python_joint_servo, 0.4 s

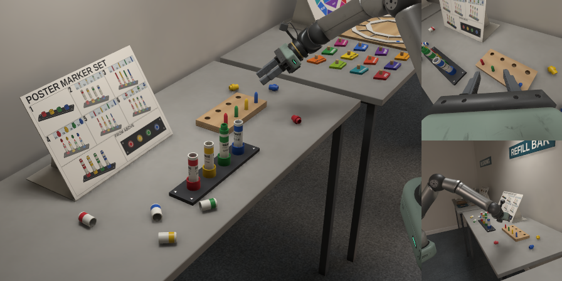R joints 64 40 7 87 62 54 -107, 506 -463 932, 78 18 -60, 17 -98 -7, 52. Torso joints 429. Base. Camera 529 1259 1712, 7 -86 -51, -100 -7 -1
arm.servo_j([1.123, 0.690, 0.117, 1.519, 1.075, 0.946, -1.859])
arm.gripper.move(0.052)
torso.move(0.429)
base.move(0.000, 0.000, 0.000)

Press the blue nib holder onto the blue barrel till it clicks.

arm.servo_j([1.114, 0.790, 0.000, 1.330, 0.988, 0.902, -1.662])
arm.gripper.move(0.053)
